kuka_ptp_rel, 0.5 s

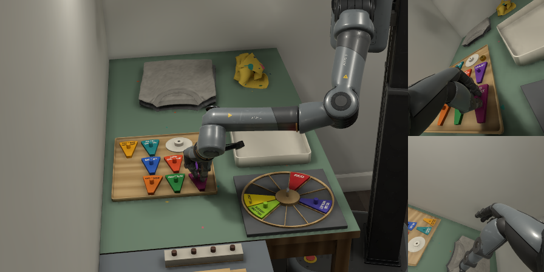R joints 107 33 -67 71 -106 88 -120, 588 91 488, 0 0 -100, 100 0 0, 96, tips 17 -13 122, 29 106 123, 6 107 125, -18 107 121. L joints -2 52 -1 88 88 -65 -65, 479 431 33, 4 -5 -100, -59 80 -7, 5, tips 17 -37 124, 24 -57 125, 6 -59 125, -13 -40 66. Torso joints 717. Base. Camera 129 2055 1189, 17 -83 -52, -98 -18 -3

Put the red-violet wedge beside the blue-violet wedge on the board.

R: PTP_REL {A1 0.01, A2 0.21, A3 0.04, A4 0.37, A5 0.03, A6 0.08, A7 0.17}
L: PTP_REL {A1 -3.87, A2 3.25, A3 3.90, A4 6.89, A5 2.41, A6 -3.09, A7 1.98}
L: GRIP(0.0)
L: SET_thumb({thumb_x 0.4, thumb_y -2.8, thumb_z -1.8})
L: SET_index({index_x 0.0, index_y 2.4, index_z -0.9})
L: SET_middle({middle_x 0.0, middle_y 1.4, middle_z -1.1})
L: SET_ring({ring_x 0.2, ring_y 0.7, ring_z -4.6})
